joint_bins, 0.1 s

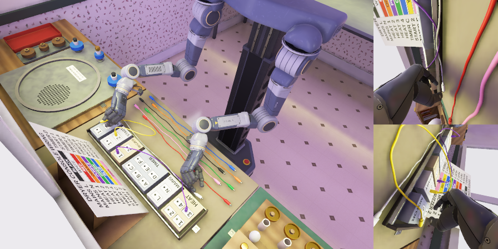R joints 20 19 -6 84 45 -56 -115, 623 -247 82, 78 -24 -58, 30 95 0, 11, tips 15 29 124, 15 65 126, 6 43 74, -10 40 66, -22 39 59. L joints -1 10 -27 85 -55 -69 8, 527 215 32, 17 80 -57, -98 19 -3, 11, tips 15 -29 125, 15 -65 126, 7 -44 75, -10 -40 66, -21 -39 59. Torso joints 575. Base. Camera 883 437 920, -47 -41 -78, -71 70 7

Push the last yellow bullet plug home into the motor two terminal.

126 124 129 133 118 134 139 4 128 128 128 128 128 128 128 128 128 128 128 128 128 128 128 128 128 128 128 128 128 128 29 128 128 128 128 128 128 128 128 128 128 128 128 128 128 128 128 128 128 128
